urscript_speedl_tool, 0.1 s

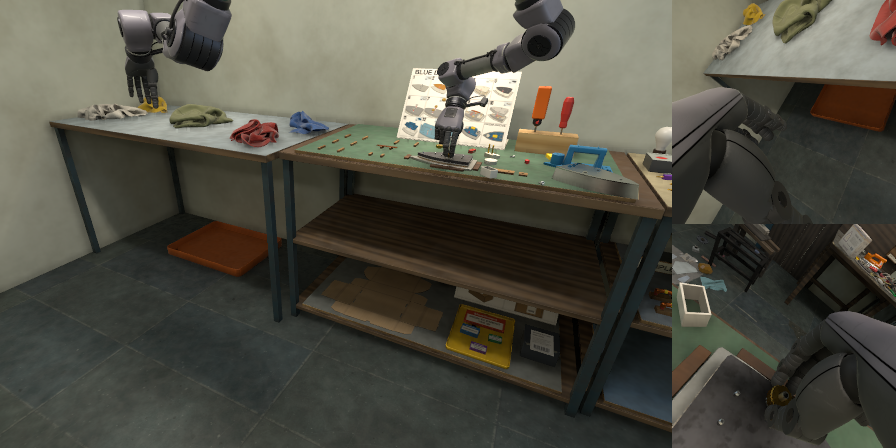R 369 305 1174, 0 100 0, -44 0 -90, 17, tips 14 31 124, 22 62 125, 5 63 125, -12 43 56, -28 40 51. L -545 156 1167, 0 100 0, 47 0 -88, 96, tips 15 12 123, 26 -105 124, 5 -106 125, -16 -106 122, -40 -102 103. Base. Camera 1141, 0 43 90, 100 -1 0

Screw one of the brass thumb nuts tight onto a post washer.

speedl(in_tool([-0.002, 0.004, 0.004, 0.01, 0.02, 1.88]), a=5) # right
rq_move(249) # right
set_thumb([0.000, 0.000, 0.000]) # right
set_index([0.000, 0.000, 0.000]) # right
set_middle([0.000, 0.000, 0.000]) # right
set_ring([0.000, 0.000, 0.000]) # right
set_little([0.000, 0.000, 0.000]) # right
speedl(in_tool([0.000, 0.000, 0.000, 0.00, 0.00, 0.00]), a=5) # left
rq_move(0) # left
set_thumb([0.000, 0.000, 0.000]) # left
set_index([0.000, 0.000, 0.000]) # left
set_middle([0.000, 0.000, 0.000]) # left
set_ring([0.000, 0.000, 0.000]) # left
set_little([0.000, 0.000, 0.000]) # left
set_base([0.000, 0.000, 0.00])
